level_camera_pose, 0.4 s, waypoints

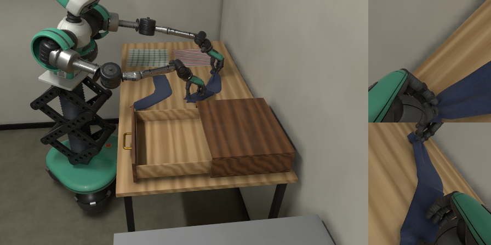R 75 939 1536, 0 100 0, 85 0 53, 39, tips 15 20 124, 21 74 125, 4 74 126, -13 74 121, -27 76 109. L 212 928 1788, 0 100 1, -100 0 4, 0, tips 16 -39 125, 22 -53 126, 4 -50 125, -12 -47 122, -27 -49 110. Base. Camera 967, 1 59 81, 100 -2 0
R519735634500600500585500553039t500500500i500500500m500500500r500500500l500500500 L553732697500600501400500504000t500500500i500500500m500500500r500500500l500500500 B500500500

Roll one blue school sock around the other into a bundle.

R519740634500600500585500553038 Lt502476490i498513494m500506497r500499500
